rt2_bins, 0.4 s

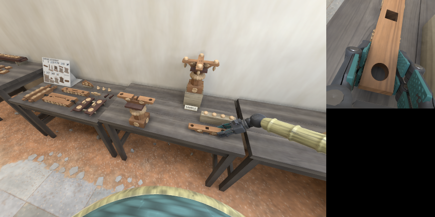R 723 -309 23, 5 72 -69, 100 -7 0, 43. Base. Head 9 43. Camera 132 12 735, 73 12 -68, 16 -99 0

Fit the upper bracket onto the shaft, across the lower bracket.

0 127 133 161 127 128 128 178 128 128 128 128 128
